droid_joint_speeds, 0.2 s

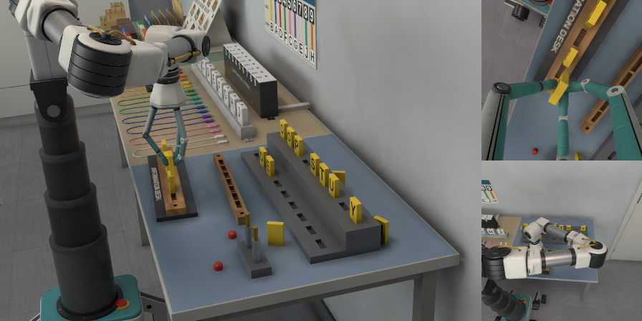R joints 59 78 -78 135 -106 83 -118, 265 -259 129, -4 0 -100, 100 -7 -4, 7, tips 0 -13 199, 5 7 197, -5 7 197. Torso joints 443. Base. Camera 102 -1774 813, 19 89 -42, 97 -24 -6

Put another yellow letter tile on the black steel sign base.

[-0.21, -0.08, -0.12, -0.16, -0.23, -0.21, -0.04, 1.00, 0.000, 0.000, 0.000, 0.000, 0.000, 0.000, 0.000, 0.000, 0.000, 0.000, 0.000, 0.000, 0.00]
